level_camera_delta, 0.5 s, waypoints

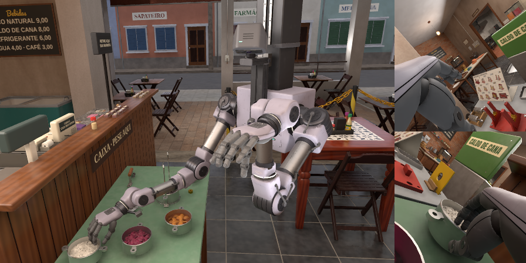R -418 773 955, -35 88 -34, -63 -48 -61, 27, tips 15 26 125, 22 68 125, 5 68 125, -13 68 122, -33 69 109. L 75 303 631, -41 82 -40, 63 57 54, 96, tips 15 12 123, 26 -105 124, 5 -106 125, -16 -106 122, -40 -102 103. Base. Camera 1601, -1 31 95, 100 3 0

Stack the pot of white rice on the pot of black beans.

R500500500500500500481t500510500i499490501m500491500r500490500l502489500 L500500500500500500500
